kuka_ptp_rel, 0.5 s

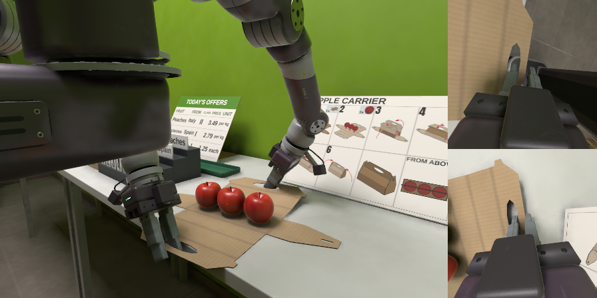R joints 0 74 19 47 46 44 -128, 587 -77 23, 8 50 -86, 99 3 11, 15. L joints -40 24 87 71 121 32 -168, 212 -68 -2, -10 -50 -86, -99 -2 13, 25. Torso joints 831. Base. Camera -85 -437 277, 77 61 -20, 62 -79 -1

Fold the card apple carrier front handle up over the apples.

R: PTP_REL {A1 0.00, A2 -0.16, A3 0.11, A4 0.13, A5 0.07, A6 -0.07, A7 -0.10}
R: GRIP(13.2)
L: PTP_REL {A1 -0.06, A2 -0.09, A3 -0.06, A4 0.08, A5 -0.09, A6 0.06, A7 0.19}
L: GRIP(17.6)
